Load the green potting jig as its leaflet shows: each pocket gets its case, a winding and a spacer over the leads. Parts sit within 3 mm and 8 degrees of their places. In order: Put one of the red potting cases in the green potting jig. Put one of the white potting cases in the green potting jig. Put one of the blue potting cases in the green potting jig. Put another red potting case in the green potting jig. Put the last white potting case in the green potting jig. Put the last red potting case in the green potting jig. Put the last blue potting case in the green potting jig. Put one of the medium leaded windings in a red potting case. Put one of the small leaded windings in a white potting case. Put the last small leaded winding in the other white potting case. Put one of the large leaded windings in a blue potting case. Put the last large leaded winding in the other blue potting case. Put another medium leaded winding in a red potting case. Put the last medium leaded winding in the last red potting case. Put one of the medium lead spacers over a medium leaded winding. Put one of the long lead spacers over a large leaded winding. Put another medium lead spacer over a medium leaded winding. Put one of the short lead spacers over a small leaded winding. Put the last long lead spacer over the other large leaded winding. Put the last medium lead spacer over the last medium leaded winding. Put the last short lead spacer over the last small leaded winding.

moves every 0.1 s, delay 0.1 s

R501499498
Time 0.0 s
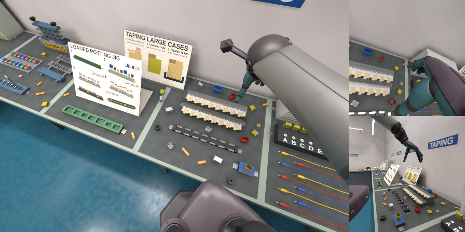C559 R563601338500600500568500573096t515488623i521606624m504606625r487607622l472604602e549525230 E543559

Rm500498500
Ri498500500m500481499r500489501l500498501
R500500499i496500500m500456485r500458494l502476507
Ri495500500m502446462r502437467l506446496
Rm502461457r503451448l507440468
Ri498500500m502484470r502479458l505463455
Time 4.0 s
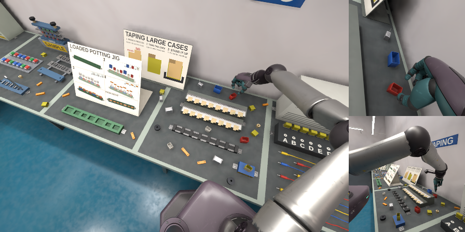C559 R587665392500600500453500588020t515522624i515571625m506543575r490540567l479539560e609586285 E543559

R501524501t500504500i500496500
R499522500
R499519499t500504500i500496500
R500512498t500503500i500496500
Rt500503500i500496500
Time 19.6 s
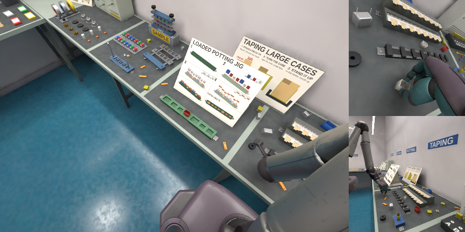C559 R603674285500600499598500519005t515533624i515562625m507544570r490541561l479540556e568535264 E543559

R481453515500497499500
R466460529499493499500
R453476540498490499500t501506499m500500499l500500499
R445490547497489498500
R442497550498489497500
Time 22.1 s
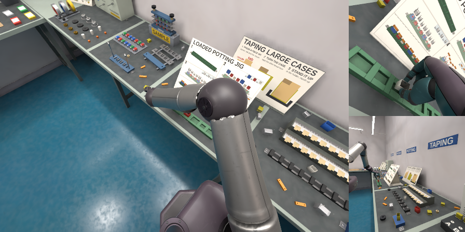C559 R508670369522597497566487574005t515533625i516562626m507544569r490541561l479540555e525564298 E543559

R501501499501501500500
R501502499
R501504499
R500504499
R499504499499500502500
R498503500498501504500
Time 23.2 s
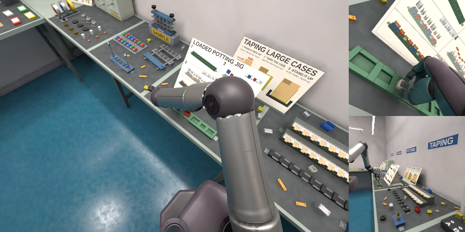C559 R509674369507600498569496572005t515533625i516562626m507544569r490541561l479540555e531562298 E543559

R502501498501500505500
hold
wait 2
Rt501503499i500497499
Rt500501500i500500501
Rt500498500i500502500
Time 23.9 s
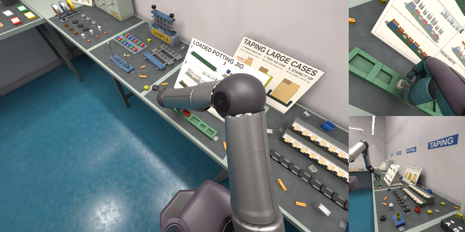C559 R509675369501600500570500572005t515533625i515563626m507544569r490541561l479540555e533561298 E543559

Rt500496500i500504500
R500499499t500496500
Rt500496500i500502500m500500501r500500501l500500501
Ri500499500m500500502r500500502l500500502
Rt500499500m500499503r500499503l500499503
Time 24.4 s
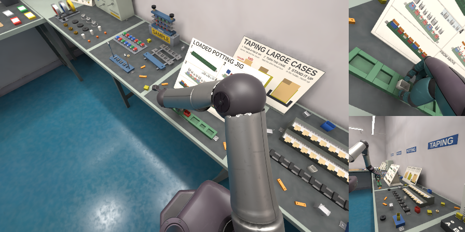C559 R509675369501600500570500572012t515528625i515566626m507544569r490541561l479540556e533561298 E543559

R500493499t500497500i500502500m500499503r500500502
R500483499m500500502r500500502l500500502e507493496
R504469496m500501502r500500502
R511457491
R524459481
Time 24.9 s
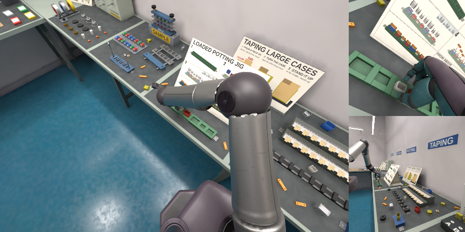C559 R510668368501600500570500572016t515525625i516568626m507543573r490540565l478540559e536556294 E543559

R540473468500501500500
R552489458500502500500t500494499i499506499
R558497454500502500500e524472468
R561499455500502500500
R563500458500502500500t500498500i500502500
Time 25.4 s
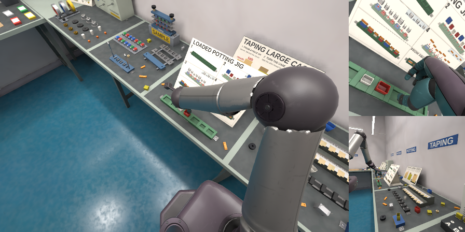C559 R530659353500600500571500571024t515520624i515573625m507544574r490540565l478540559e546541279 E543559

R565500463500502500500
R568500469499502500500
R570499475499502500500
R572499481500502500500
R573499488500502500500
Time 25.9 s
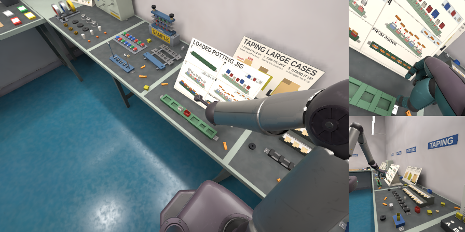C559 R560659339500600500573500568026t515519624i515575625m507544574r490540566l478540559e554535268 E543559

R574499494500502500500
R575499498500502500500
R575499500500502499500
R575499501500502499500
R574499502
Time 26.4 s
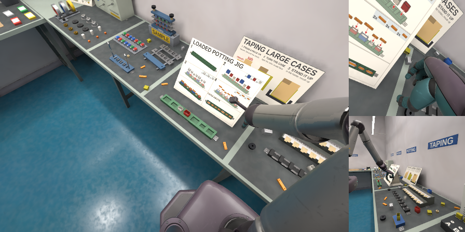C559 R593659337500600499575500566026t515519624i515575625m507544574r490540566l478540559e564536267 E543559

R575499502501502500500e536511503
R575498502501502500500
R575498502
R575499502500502500500
R575499503500502499500
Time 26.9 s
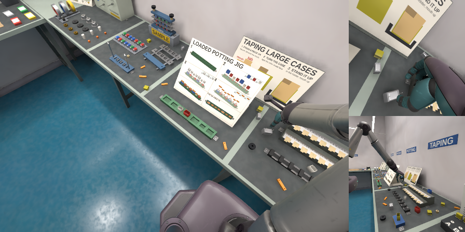C559 R627659339500600499577501564026t515519624i515575625m507544574r490540566l478540559e583542266 E543559

R575499502
R574498502501502499500
R574498502501502500500
R574499502501502500500e552540483
R575499502
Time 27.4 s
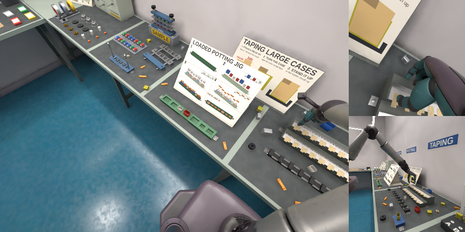C559 R661659340500600499579501562026t515519624i515575625m507544574r490540566l478540559e607556259 E543559

R575499502501502499500
R574499503
R568504503500502499500
R559512502
R541520501
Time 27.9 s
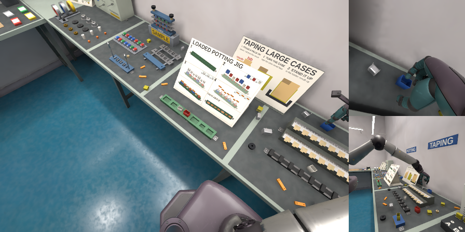C559 R693660342500600499580501560026t515519624i515575625m507544574r490540566l478540559e623579258 E543559

R521524500
R506519500
R500511500
hold
hold
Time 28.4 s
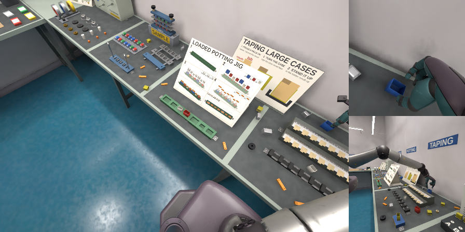C559 R702668342500600499580500560026t515519624i515575625m507544574r490540566l478540559e625587260 E543559

R499499500
hold
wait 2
R498498500
hold
hold
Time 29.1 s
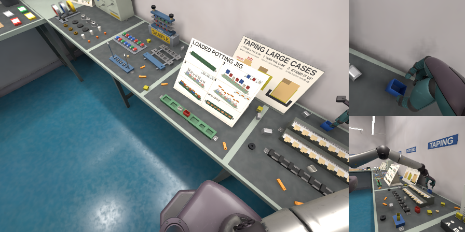C559 R701668342500600499580500560026t515519624i515575625m507544574r490540566l478540559e625587261 E543559

hold
R499507500
R499515500t500505500i500496500
R499520500
R500517499t500505500i500496500
R499511499t500504500i500496500m499500501
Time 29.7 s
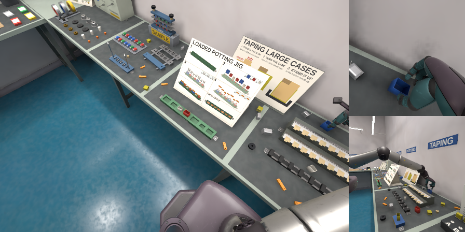C559 R701673342500600499580500560020t515523624i515571625m507544574r490540566l478540559e625590262 E543559

Rt500504500i500496500
Rt500504500i500496500
Rt500504500i500496500
Rt500499500i500499500
Rt500503499i500496499m500500498r500500499l501500499
Rm500500497r500500498l501500498
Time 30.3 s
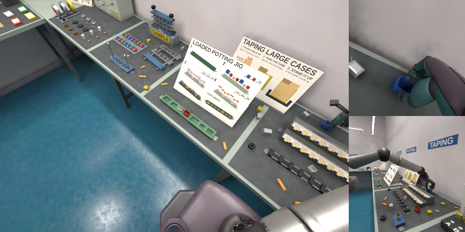C559 R701675342500600499580500560014t515526624i515568625m506543574r490540565l478540559e626591262 E543559

R500497499t500505499i500496499m500500497r500500497l500500497
R500487499m500500497e501498497
R498474499m500500497r500501498l500500498e499490494
R493456499
R483446498
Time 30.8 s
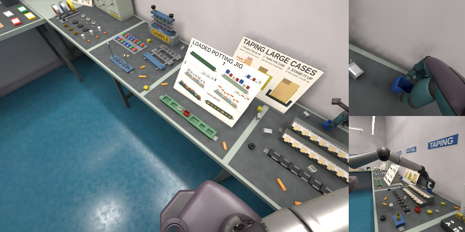C559 R701670342500600499580500560013t515527624i515567625m506544569r491540562l479540556e625587260 E543559

R464449496
R444464493500498499500
R429481491
R423492490499497498500e461443496
R421498491
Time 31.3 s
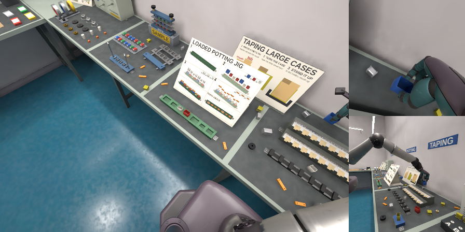C559 R681653340502600500579498561013t515527624i515567625m506544569r491541562l479540555e612560255 E543559

R421500491499497499500
R421500491500497499500
R421500490500497498500
R421500490e441470513
R422500490499498499500
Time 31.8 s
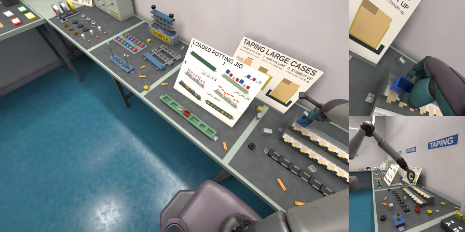C559 R645653337506600500576496564013t515527624i515567625m506544569r491541562l479540555e586541261 E543559

R422500491499498499500
R422500493499498498500
R422500496500498498500
R422500499500498498500
R422500503500497499500
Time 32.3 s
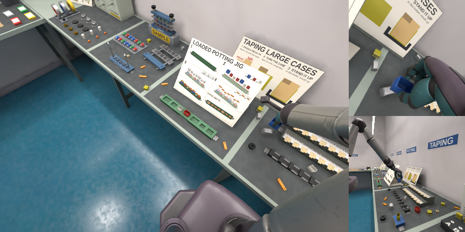C559 R610653334509600499574494567013t515527624i515567625m506544569r491541562l479540555e566534261 E543559

R422500506500497499500
R423500510499498499500
R423500513499498498500e485503512
R424500516500497498500
R424500517500497498500
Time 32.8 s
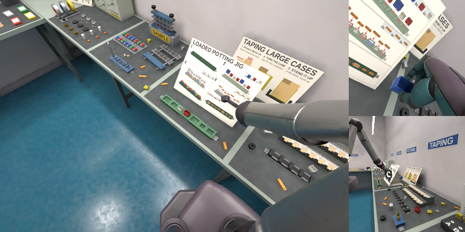C559 R575653339512599499571492570013t515527624i515567625m506544569r491541562l479540555e558534265 E543559

R425500518
R424500518500498499500
R426503518500497498500
R430509517500497498500
R443522514
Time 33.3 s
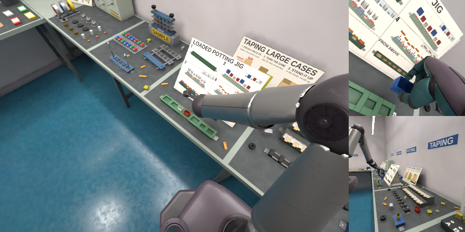C559 R542653348515599500568490572013t515527624i515567625m506544569r491541562l479540555e548540277 E543559

R459532510500499499500
R477535505
R490530501e491520523
R497518499
hold
